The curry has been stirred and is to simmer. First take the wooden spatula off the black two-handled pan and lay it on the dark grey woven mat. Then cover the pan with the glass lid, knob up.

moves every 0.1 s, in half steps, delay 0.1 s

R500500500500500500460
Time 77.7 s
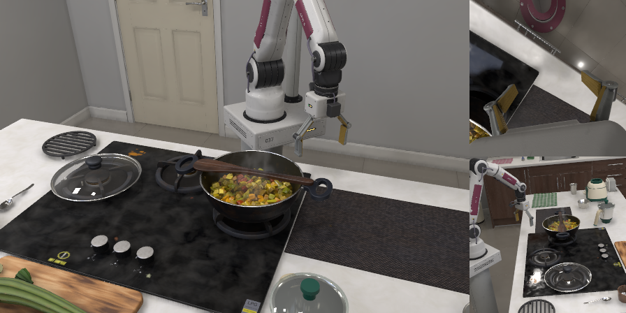C530 R560653521500600500590500543144

R500488500500500500460
R500468500498498500460
R496436497494494499500
R493408492490488498460
R484392487484480497460
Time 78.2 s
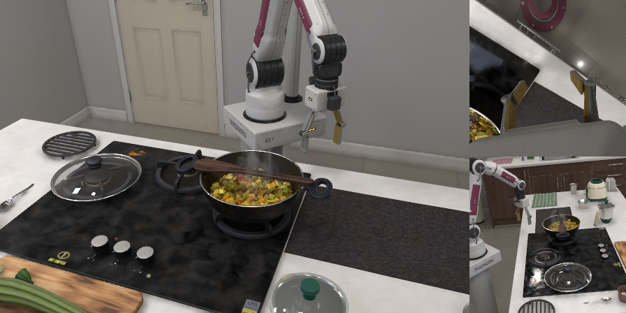C530 R559644521501600497589501545104

R477390481480474498460
R469398471476468499460
R461410459475466503500
R448424446476464505460
R437440432480462508482
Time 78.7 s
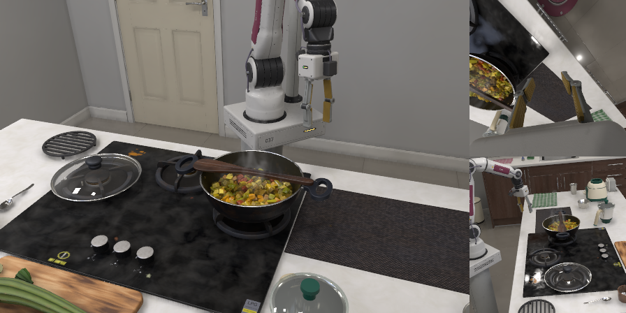C530 R552622514504598481576510564064

R427458419484460509500
R420476412487460512500
R417490407491460512500
R416498405491460512500
R416502405491462512500
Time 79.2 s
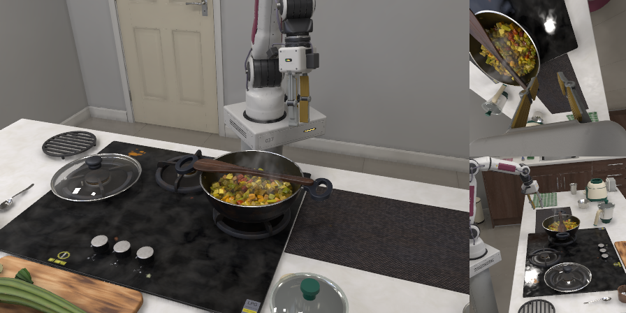C530 R535617495504596473552521583048

R415506407492466511500
R422512412492474509500
R430518422495484505500
R447520440495492503500
R462520457
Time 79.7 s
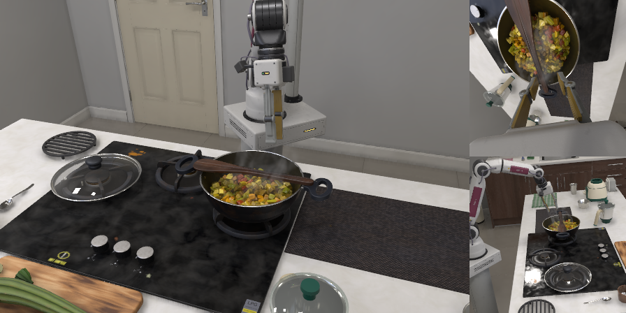C530 R519619477504595470535526590048

R479516475
hold
R496502497
hold
hold
R501502496
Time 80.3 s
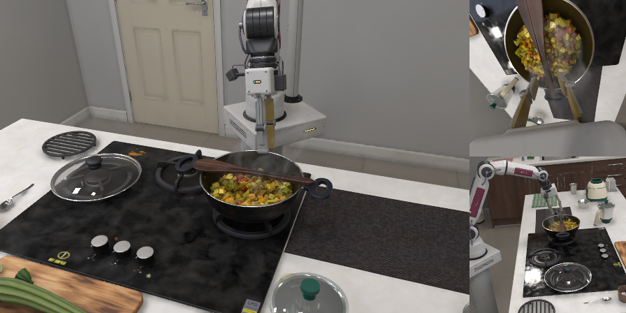C530 R516621474504595469535527590048

R499514484502500500500
R500530469504500499500
R499554467509502498500
R499568473509502496500
R499566485509502498500
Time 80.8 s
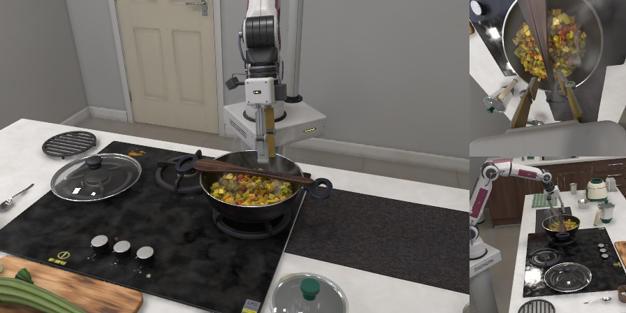C530 R516629469505596473536523590048

R499550494504500499460
R500528498502500500460
R500516500500500500460
hold
R500502500500500500460
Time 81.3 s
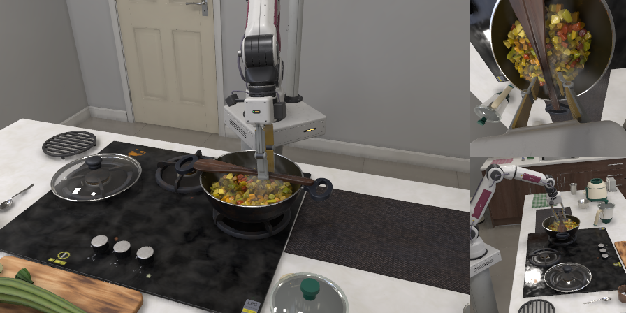C530 R516636468505597475536521591022

R500500500500500500478
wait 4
R506480501
R516460499498500500500
R549448498494500499500
R585454495
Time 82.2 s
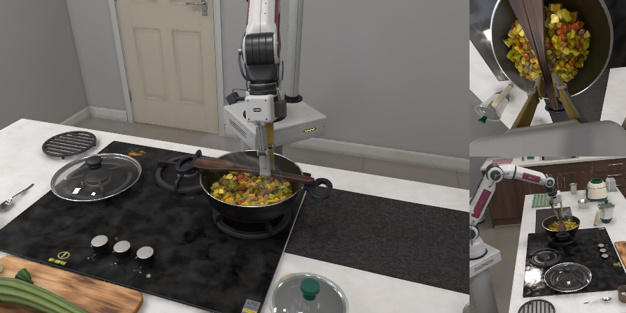C530 R517632468505597475536522591021

R615472495496500499500
R628488494
R632498495498498498500
R634500495
R632502495497498495500
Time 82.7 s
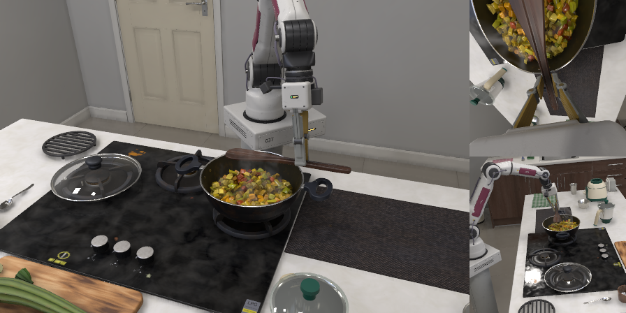C530 R542627467506596472536524590021

R634502495
R632500493497498495500
R634502495497498495500
R632506493495498493500
R632512495
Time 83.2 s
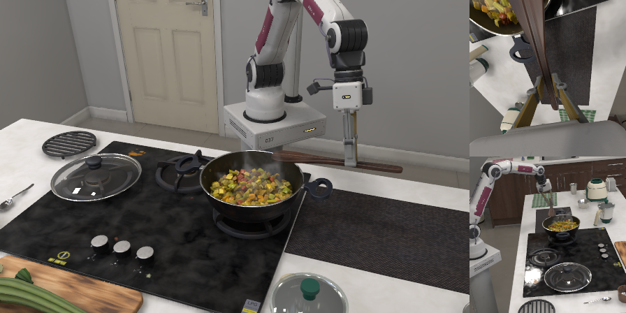C530 R572628465508595471536525590021

R626530493499498496500
R618550494503498496500
R599576494507498497500
R583596495508498500500
R560612496510498502500
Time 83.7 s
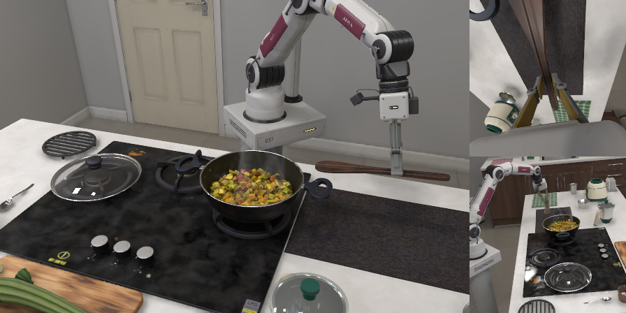C530 R597637464511595472535522591021

R542620496512500502500
R523616497511500504500
R513604499509500504500
R504578499
R502554500504500501500
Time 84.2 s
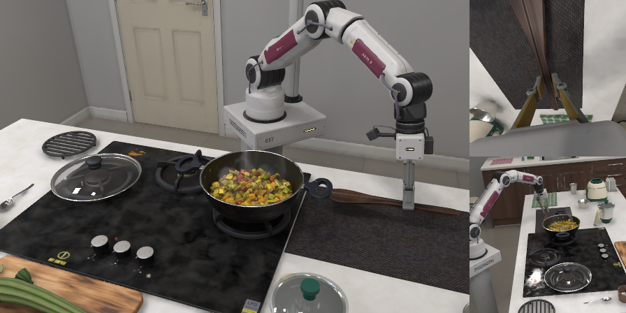C530 R605662463508598480534516593021

R500530500
R500516500500500500517
hold
hold
hold
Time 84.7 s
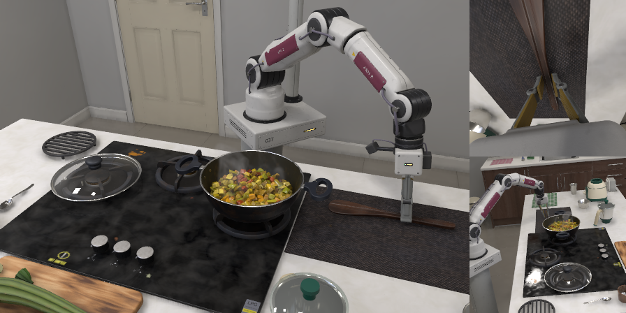C530 R605668463508598481534515593024

hold
hold
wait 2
R500478500
R498450500498500500536
R491412502495502497500
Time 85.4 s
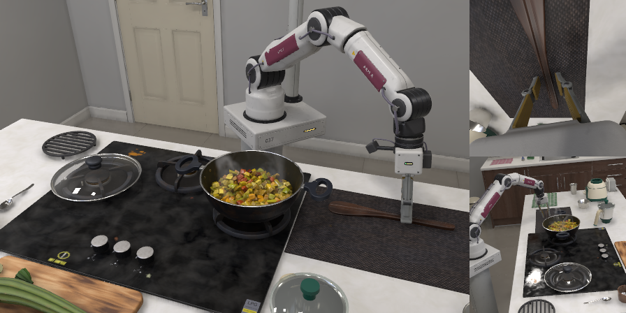C530 R605664463508598480534516593038

R480390506493504496500
R463378511491508494500
R446380513491512494500
R427390517493516494500
R412402522495520497500
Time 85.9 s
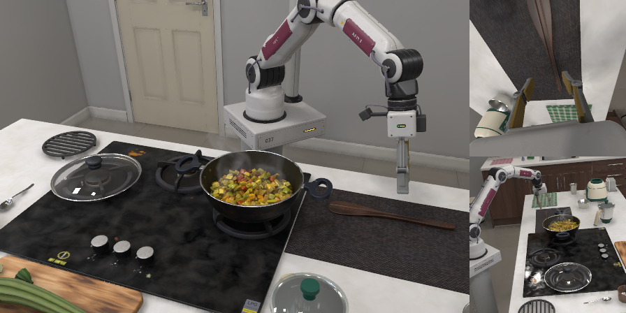C530 R596640466511596473541520589074

R395418525498526498500
R386432529498530498500
R377448530500536498500
R373460531502538498500
R369470530504542499500
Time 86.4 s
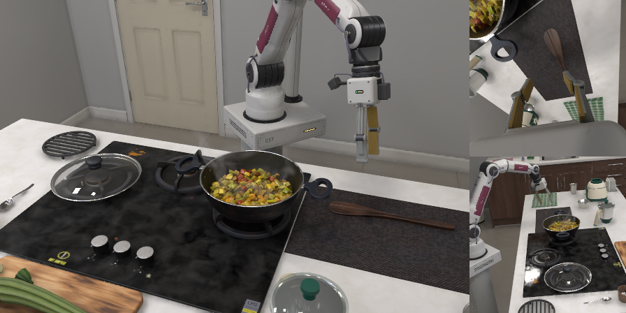C530 R572625472506595470561520577074

R367478530504544499500
R367486532504546499500
R365492531504546499500
R365496531502546498500
R365498531502546498500
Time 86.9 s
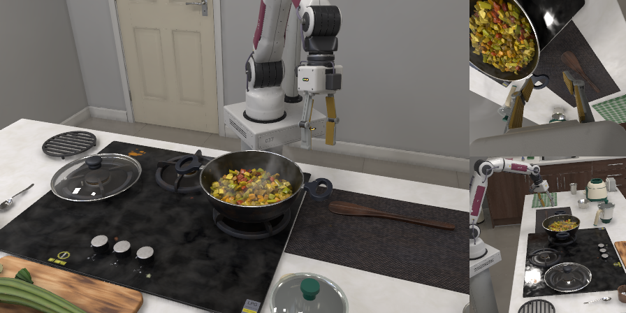C530 R542622478499596472584517552074

R367498532502546498500
R367500532502546498500
R365500531502546498500
R365500531502546498500
R365500531500546498500
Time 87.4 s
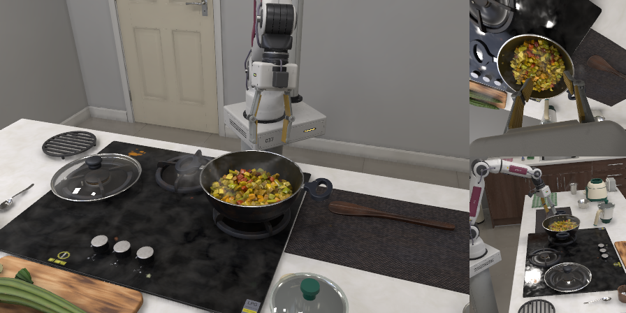C530 R513621485492596474597514521074

R367500532500546498500
R365500531498546500500
R367500530498546500500
R365500529496546499500
R367500530494546499500
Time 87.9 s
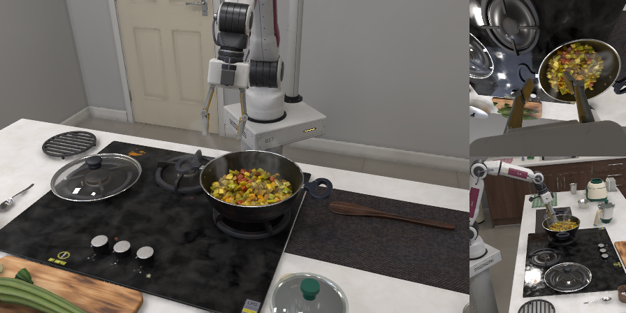C530 R483622492486596477598511486074

R365500531494546499500
R367500532492546498500
R365502531492544498500
R367502532490544500500
R367504532490542500500
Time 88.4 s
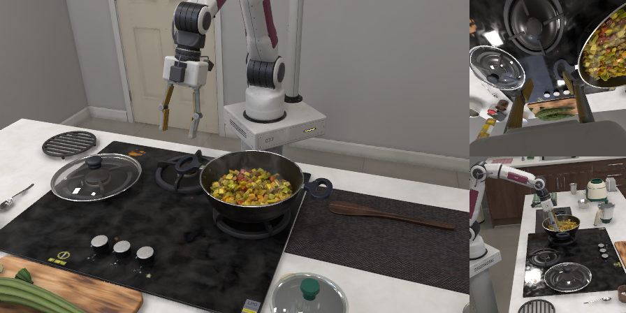C530 R454622499480595478588507453074

R367506532490540500500
R365510531492536500500
R367512532492532500500
R367518532492528500500
R369524532494524501500
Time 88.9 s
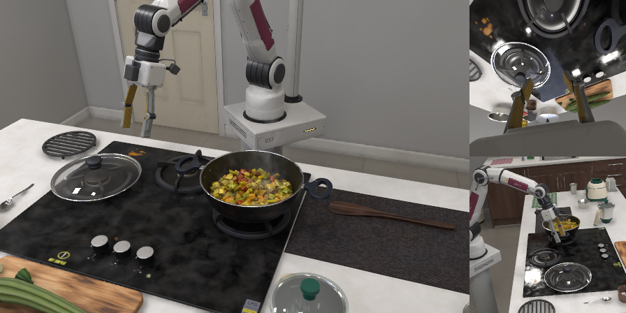C530 R424624506475594477572502431074

R371534530496518501500
R378546528496514501500
R397558524496510501500
R421566518
R452560513
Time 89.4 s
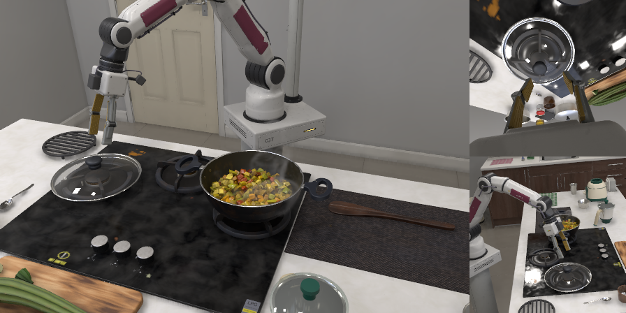C530 R399634511474594477565499424074

R474548505
R491528502
R498514500500502500500
hold
hold
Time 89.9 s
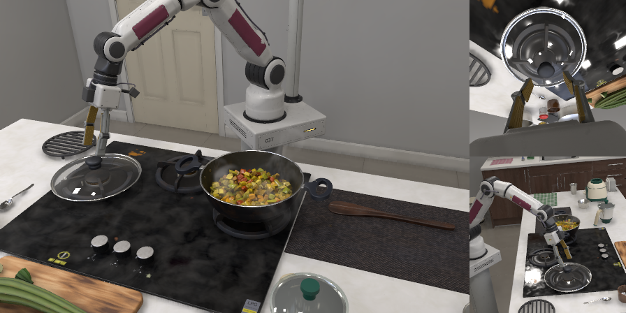C530 R396641512473593477564499423074

R500500500
R500502500
R494514499
R488530498
R486546497502500502500
R490550498
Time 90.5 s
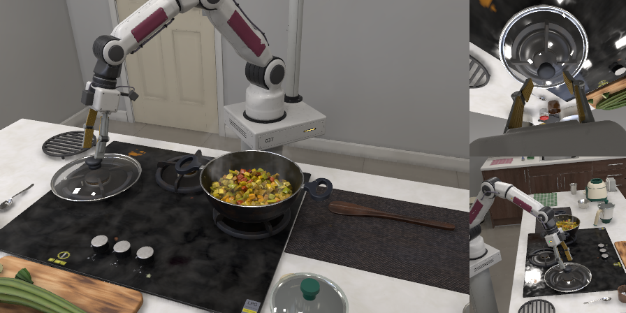C530 R395645512473593477564500423074

R496546499
R498532500500500500460
R500520500500500500460
R500512500500500500460
hold
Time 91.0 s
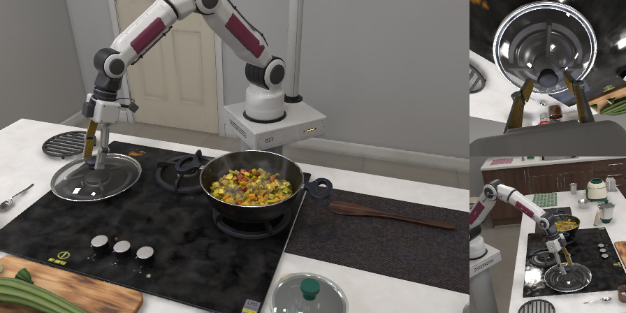C530 R394652512472593478564501423072

R500502500500500500460
R500500500500500500460
R500500500500500500490
R500500500500500500490
R500500500500500500490
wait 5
R500478500
R502450500
R509410496500496500500
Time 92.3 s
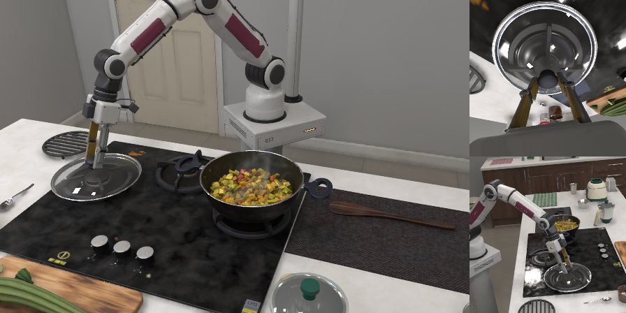C530 R394650512472593478564501423046

R524384493500494500500
R548376485500490502500
R570384478498486502500
R594406470498480500500
R609426466500474500500
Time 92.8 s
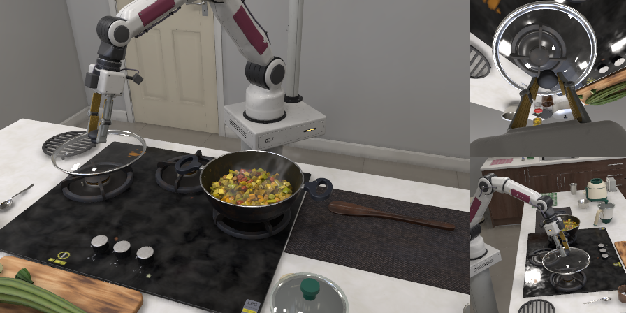C530 R405626508474593475570500429046

R622448464500472500500
R627462461500470500500
R629476461500470498500
R631484460500470498500
R631490460500470498500
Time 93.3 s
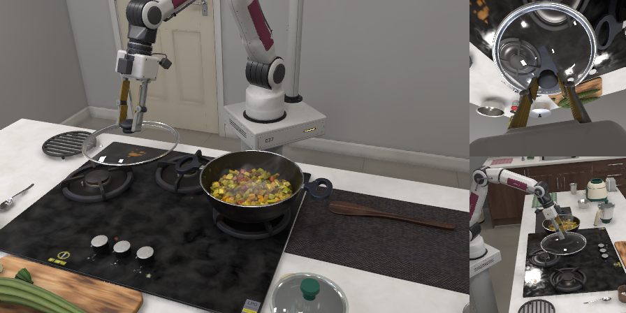C530 R433618500480593470584501446046

R633494458500470500500
R631496458500468500500
R633498458498470500500
R631498460498470498500
R633498458500470498500
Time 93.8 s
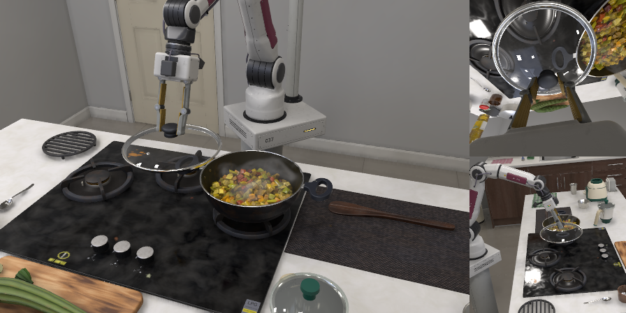C530 R462618491487593466594501467046

R631498458500470498500
R633498458500472498500
R631500460498478500500
R629500459498482500500
R618502461498488500500
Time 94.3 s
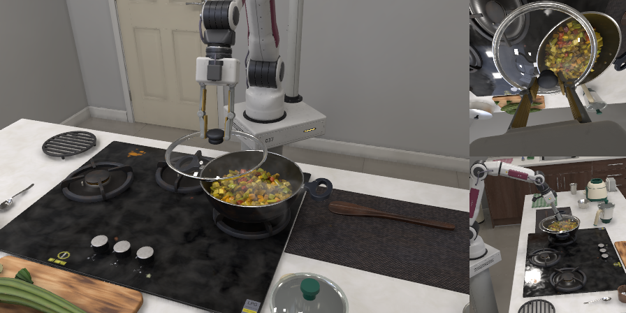C530 R491618482494593464599501485046

R605504467500492498500
R581504476
R557502483
R530498492
R513498497
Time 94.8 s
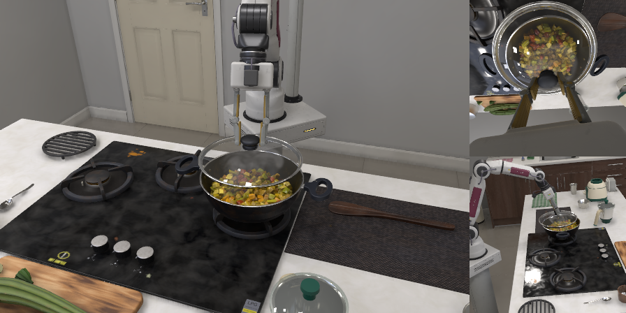C530 R508619476495593465599501489046

hold
hold
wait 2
R497508485
R494518472
R492526468
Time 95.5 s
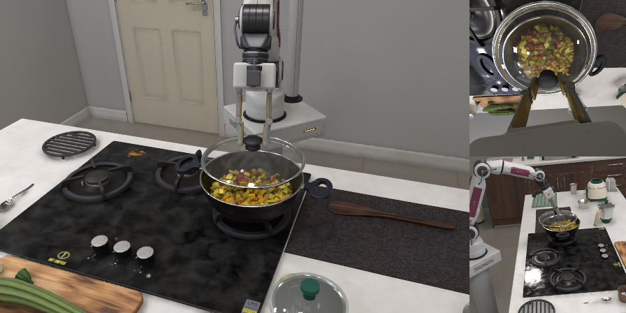C530 R508620475496593465599500489046

R493526476
R497524487
R499520496
R500518500
R500516502
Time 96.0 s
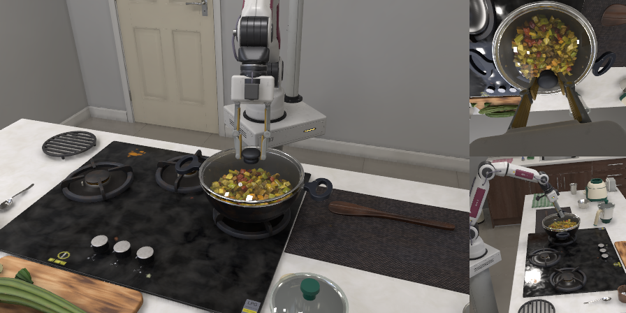C530 R507626471496593465599500489046

R500510500
hold
hold
R500502500500500500527
hold
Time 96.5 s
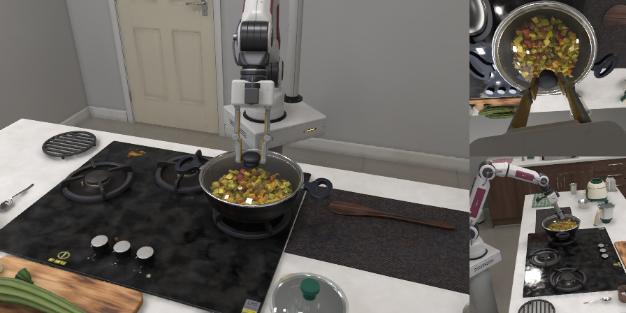C530 R507628471495593464599501489046

hold
hold
hold
hold
R502498500
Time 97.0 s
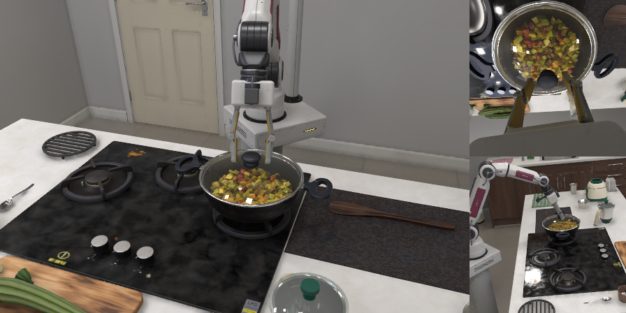C530 R507628471495593464599501489074

R501478504
R501454513
R504424531
R506410550498500500500
R509414567
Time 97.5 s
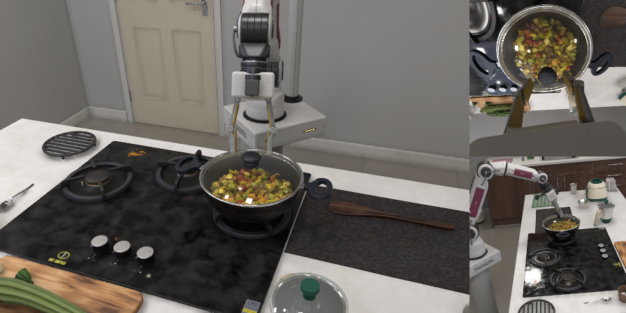C530 R507619474495593464599501489074

R509434575
R509456565
R506472550
R503486527
hold
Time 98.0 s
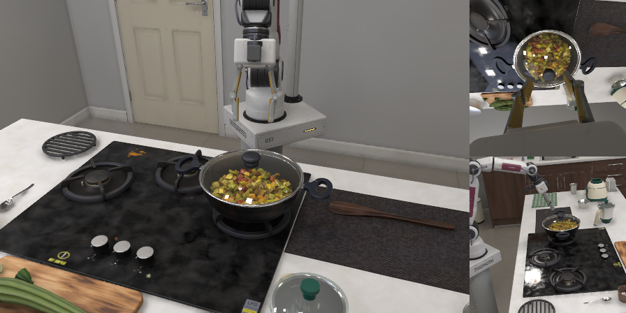C530 R509607488496593463599500489074

hold
hold
hold
hold
hold
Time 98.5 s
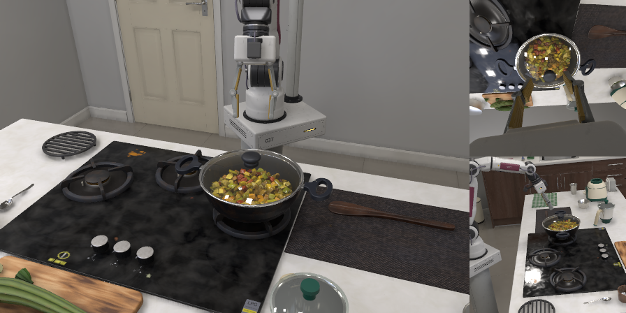C530 R509607488496593464599500489074

hold
hold
hold
hold
hold
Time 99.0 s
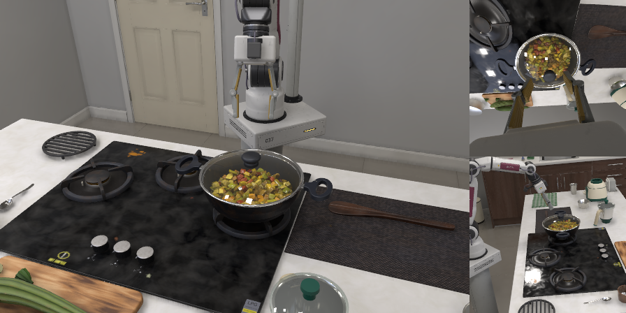C530 R509607488496593464599500489074

hold
hold
hold
hold
hold
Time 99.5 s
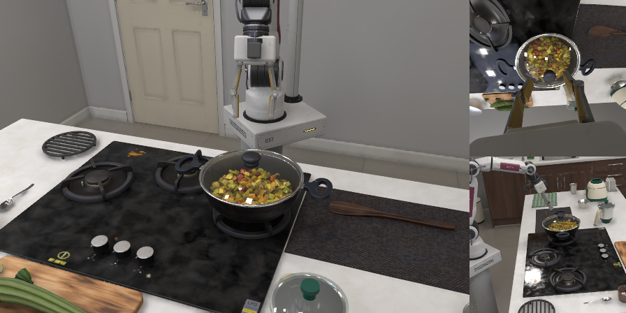C530 R509607488496593464599500489074

done
